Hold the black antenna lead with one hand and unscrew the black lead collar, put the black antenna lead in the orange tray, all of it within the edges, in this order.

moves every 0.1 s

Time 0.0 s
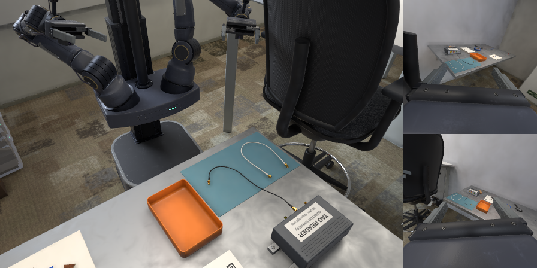C542 R419590462585507447452466419110e324615550 L536611503488507401401492511110e482571593

hold
B502497501
B509488503
B518475505
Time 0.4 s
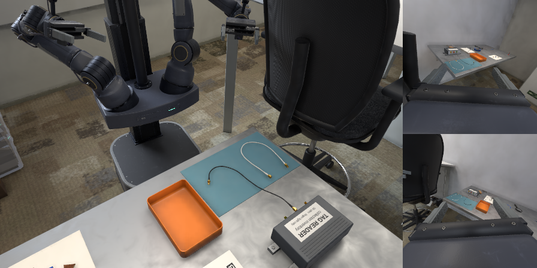C542 R418590459585507447452466419110e324615548 L535611501489507401401491511110e481571591

B526464508
B532456510
B536451511
B537450511
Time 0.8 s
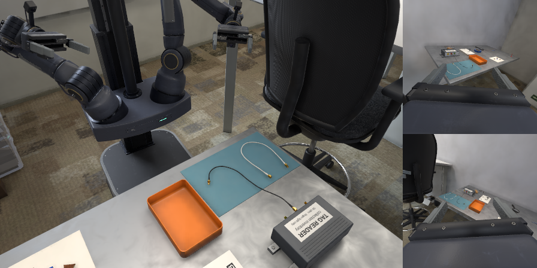C542 R410590437586507450455467417110e314615526 L526611482492507401401492508110e470571573

B535453511
B531457510
B525465508
B516477505
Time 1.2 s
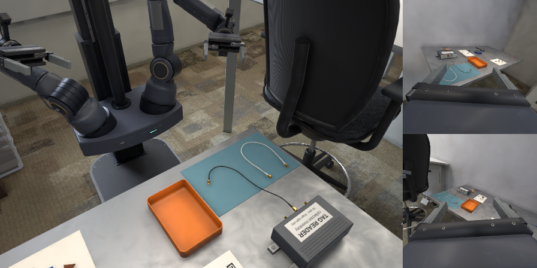C542 R404591419587507452457467416110e306615503 L519611467494507400400492505110e460571555

B509489503
B508496502
B516496502
B530492504
